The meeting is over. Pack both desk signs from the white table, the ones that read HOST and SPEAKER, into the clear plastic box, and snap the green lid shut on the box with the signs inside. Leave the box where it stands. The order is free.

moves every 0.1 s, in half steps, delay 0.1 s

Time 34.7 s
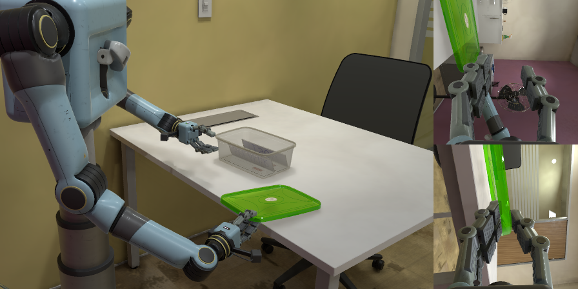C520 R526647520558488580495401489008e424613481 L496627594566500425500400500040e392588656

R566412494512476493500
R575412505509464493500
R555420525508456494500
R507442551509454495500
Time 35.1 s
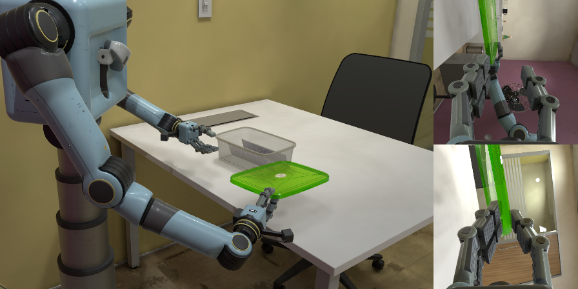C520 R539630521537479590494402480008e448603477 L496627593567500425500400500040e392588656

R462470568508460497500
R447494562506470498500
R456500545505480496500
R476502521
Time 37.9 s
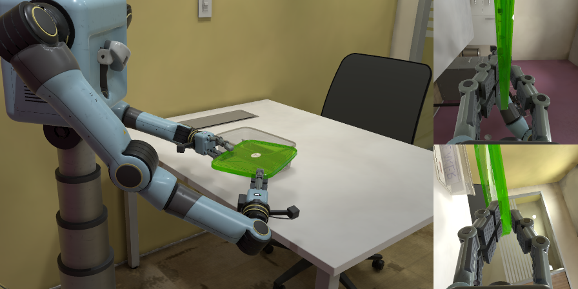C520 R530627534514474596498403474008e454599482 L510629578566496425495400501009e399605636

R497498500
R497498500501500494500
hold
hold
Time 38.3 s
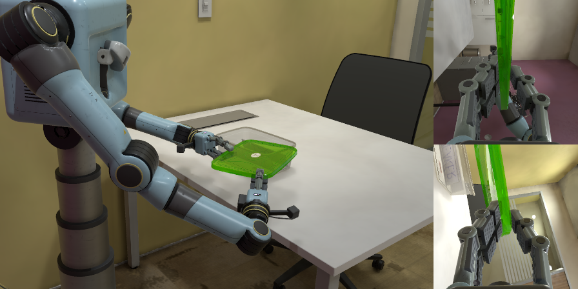C520 R530627534514474595497403474008e454599482 L510629578566496425495400501009e399605636

R497498500499500498521
hold
hold
R500496500
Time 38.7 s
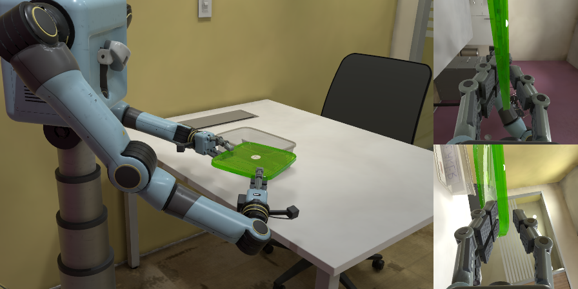C520 R530627534515475596497403475030e453600482 L510629578566495425496400503008e399605636

R501496502499500498538 L498502501503502500500
R500498500493500501500 L497500500499502488500
R500502500486500501500 L497498500493502478500
R500502500480500500500 L500496500491500472500
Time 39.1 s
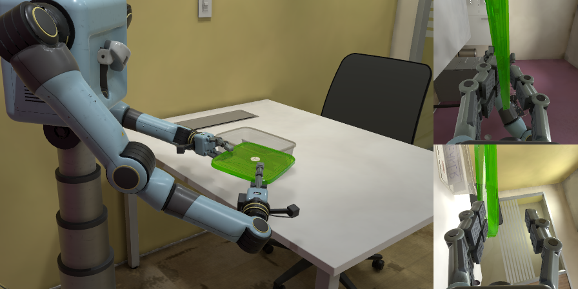C520 R530627534514480597498402480062e451601482 L510629578565488425489401506006e400606634

R500504497477500500500 L501494502489498473500
R497502487479500499500 L501494502491498479500
R495502471483502495500 L500496500494500487500
R493500455490502490500 L499498498497500492500
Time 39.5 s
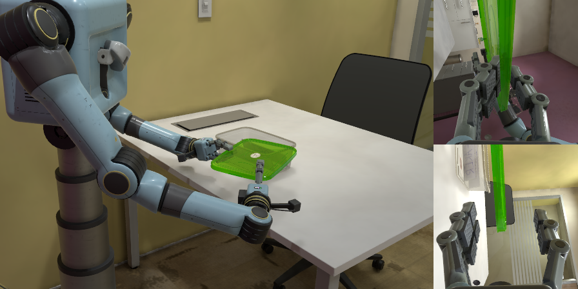C520 R529627531515494599496400494068e446604481 L510628579563474427474404511006e403608629

R491500446496500488500
R490500439499500486500
R489500435499500483500
R490500439498500484500
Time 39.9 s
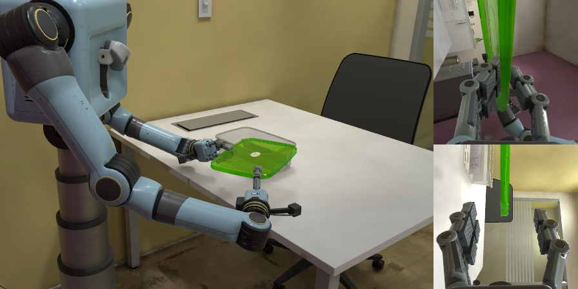C520 R527627519515495599486401497068e444605474 L510628578563473427473405512006e403609629

R492498448499500488500
R493498459500500490500
R495500471499500493500
R498498484
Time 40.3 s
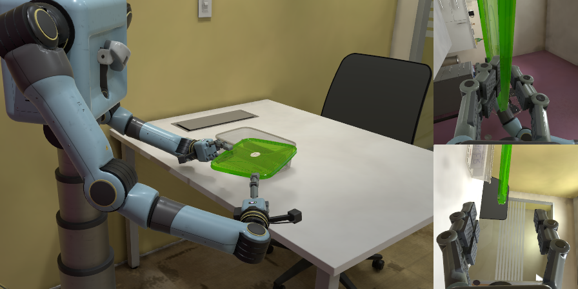C520 R526627510515495599479402498068e444605468 L510628578563473427473405512006e403609629

R499498496500500497500
hold
R500500500500500500500
L500498503500498500500
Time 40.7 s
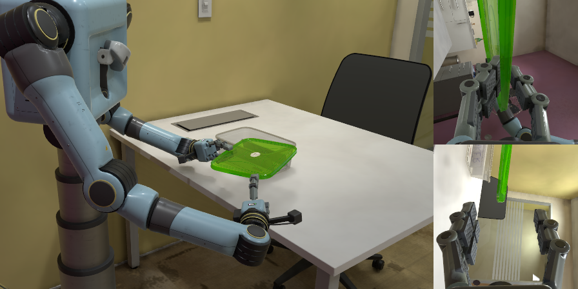C520 R526627509515495599478402498068e444605468 L510628578563473427473405512006e403609629

L504488515500488503500
L509478531499476506500
L516466549498460507500
L520460561496448508500
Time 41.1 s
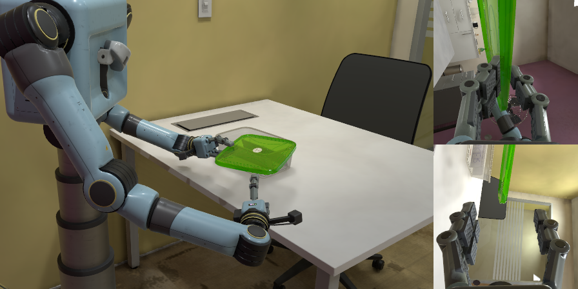C520 R526627509514495599478402498068e444605468 L512623586577476442475403507006e398606632

L519464564497444510500
L519472559497448510500
L515482552496456508500
L513488546498460507500
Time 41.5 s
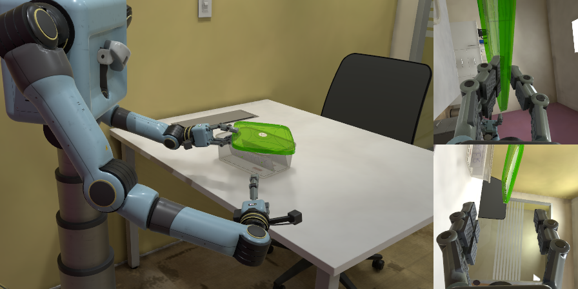C520 R526627509515495599478402498068e444605468 L516618597593480468479402501006e390603632

L511494540498464507500
L510496538498468507500
L511498537499468506500
L510502538499468506500
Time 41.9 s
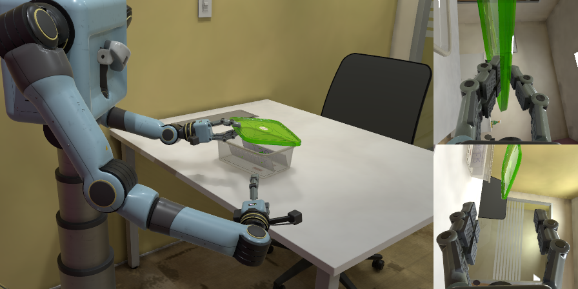C520 R526627509515495599478402498068e444605468 L518618605598485491485401497006e388604628

L511504540498466504500
L511508543498464507500
L514512550498458507500
L513516556499454508500
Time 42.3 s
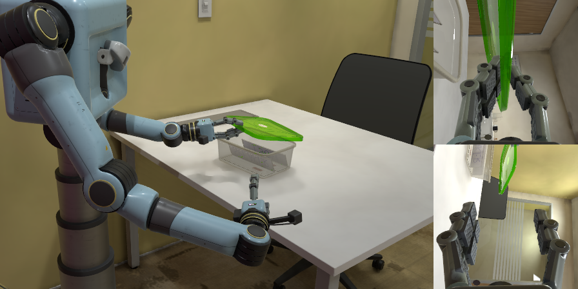C520 R526627509515495599478402498068e444605468 L521619614598489516490401495006e389607621

L511518550499458508500
L508516537498468507500
L503510520498482504500
hold
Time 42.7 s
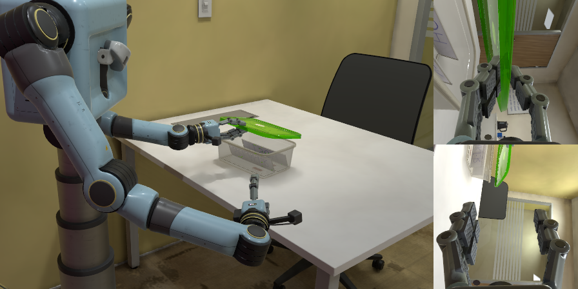C520 R526627509515495599478402498068e444605468 L522622622592494538496400494006e393610614

hold
hold
hold
L498512504500498503500
L496524508498496507500
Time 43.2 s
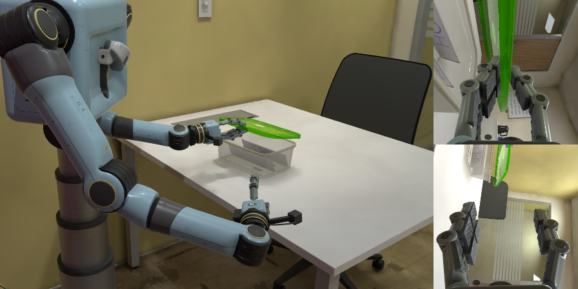C520 R526627509515495599478402498068e444605468 L522623622592495538496400495006e393610614

L494526505
L493520498
L490512490
L486504488500500500528
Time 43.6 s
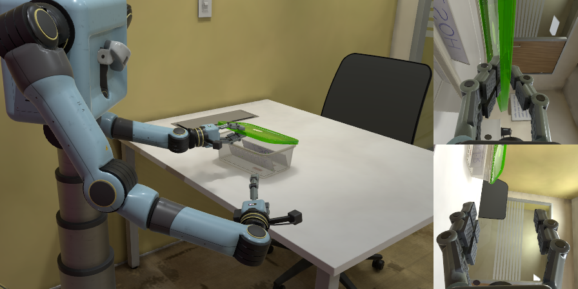C520 R526627509515495599478402498068e444605468 L521627622592498540499400496006e392610612

hold
hold
hold
hold
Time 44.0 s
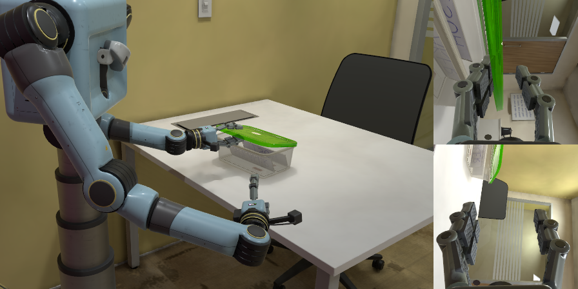C520 R526627509515495599478402498068e444605468 L520628621592498540500400496034e391610611

L499498498
L499500498498500501500
L500502500493500513500
L500504500485500527500
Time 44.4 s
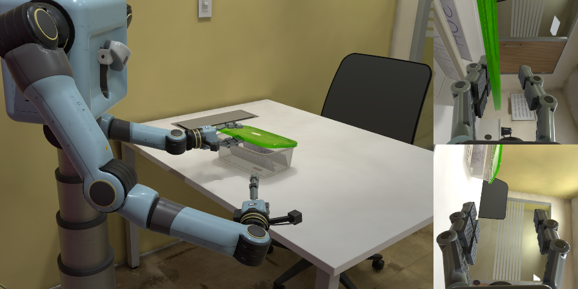C520 R526627509515495599478402498068e444605468 L520628621592502540503400498034e391610611

L502506499480500533500
L499508496482500532500
L493506488487500523500
L482504481494500512500
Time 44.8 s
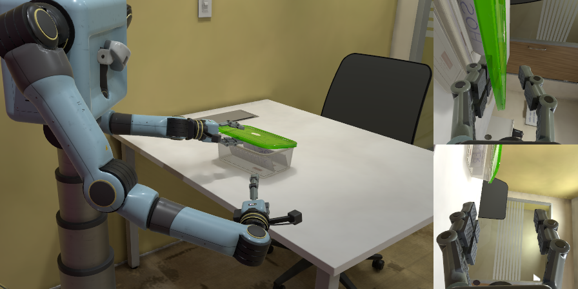C520 R526627509515495599478402498068e444605468 L519630620589525539523403510034e391609613

L476502479
L473500478
L474500477
L476500479
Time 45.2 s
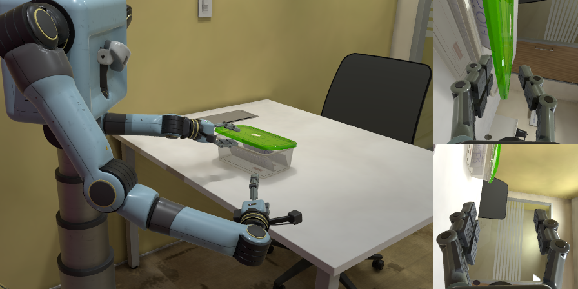C520 R526627509515495599478402498068e444605468 L514630615588527539525404510034e385608605

L484500487
hold
hold
L507480505498498501466
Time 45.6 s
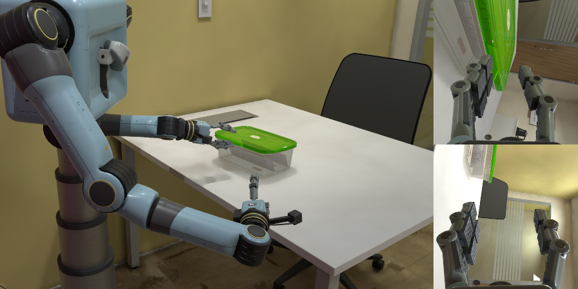C520 R526627509515495599478402498068e444605468 L512630614588527539525404510034e383607602

L517458515497496502500
L541450536497490505500
L564462556495484509500
L576496565493480511500
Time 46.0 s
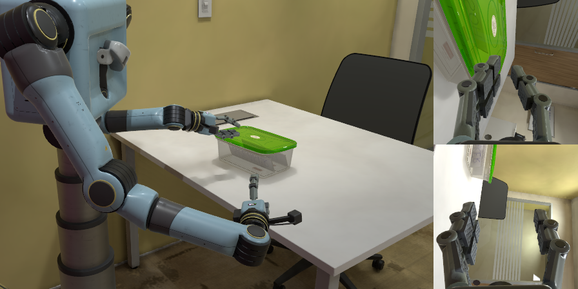C520 R526627509515495599478402498068e444605468 L522621622583533544529405516000e394611611

L572532563495480509500
L551548546496484508500
L529546528
L511538511498496501500
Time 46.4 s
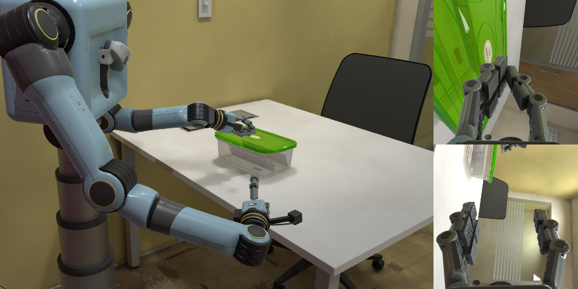C520 R526627509515495599478402498068e444605468 L531630630578537551531407521000e409613618

L502530503
L499516498
hold
hold
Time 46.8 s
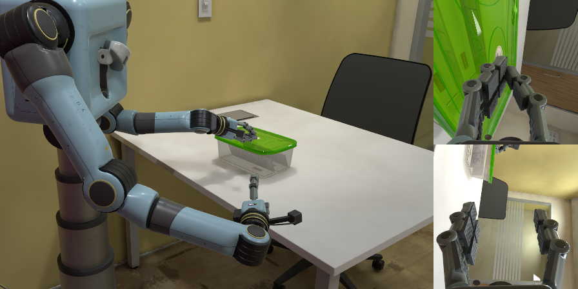C520 R526627509515495599478402498068e444605468 L532633630578537551531407521000e409613617

L498504501
L498510501
L498516501
L498522501
L498522501
L498526501
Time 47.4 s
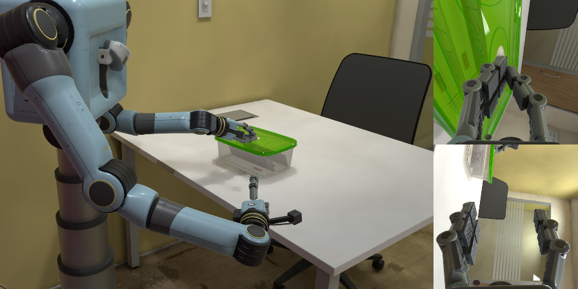C520 R526627509515495599478402498068e444605468 L531634630578537551530407521000e409613617

L498528501
L500528503
R501500502 L500528503
hold
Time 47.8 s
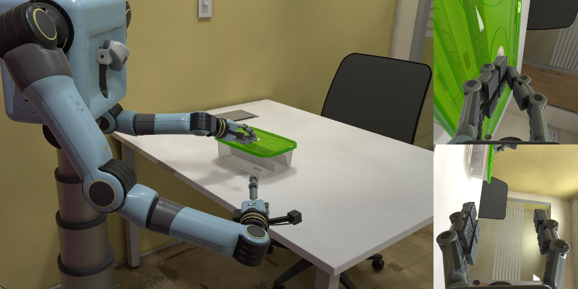C520 R526627509515495599478402498068e444605468 L532635630578536551530407520000e410613616

L500530503
hold
L500532503
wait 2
L498512504
L496490501498500504540
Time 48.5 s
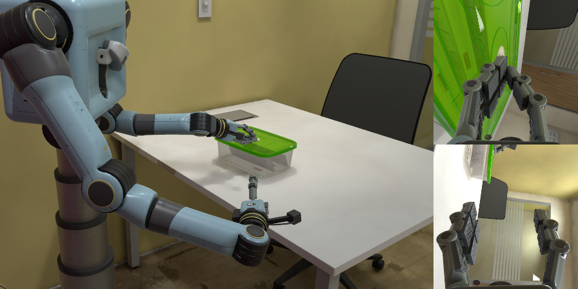C520 R526627509515495599478402498068e444605468 L532635630578537551531407521000e410613617

L483460491498500501540
L467430480500500497540
L454424470502500499540
L451434467502500499540
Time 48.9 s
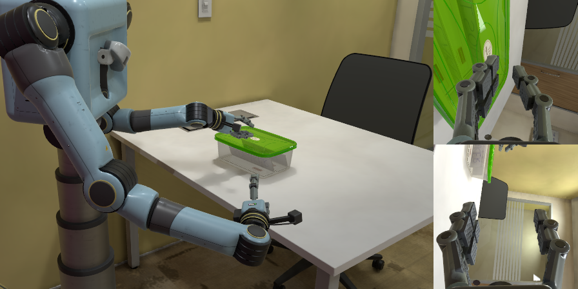C520 R526627509514495599478402498068e444605468 L524622626577538551532408521040e405613614

L458450472500498500528
L468464482
L485480491
L496494498502500499500
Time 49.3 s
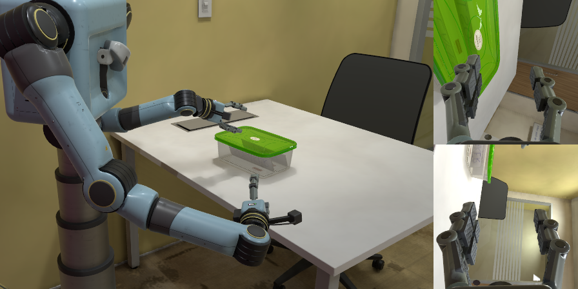C520 R526627509514495599478402498068e444605468 L519616622577538551532408522060e399613607

L500500500
hold
hold
hold
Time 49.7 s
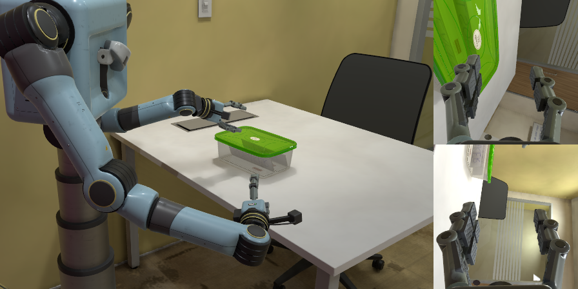C520 R526627509515495599478402498068e444605468 L519616622577538551531407521060e399613606

hold
hold
hold
hold
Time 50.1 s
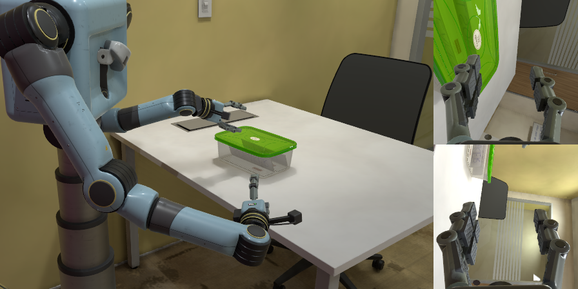C520 R526627509515495599478402498068e444605468 L519616622577538551531407521060e399613606

hold
hold
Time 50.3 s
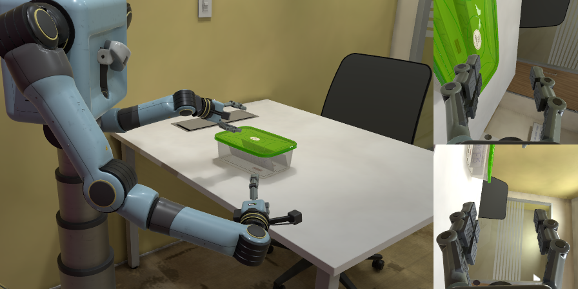C520 R526627509515495599478402498068e444605468 L519616622577538551531407521060e399613606

hold
hold
hold
hold
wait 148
done
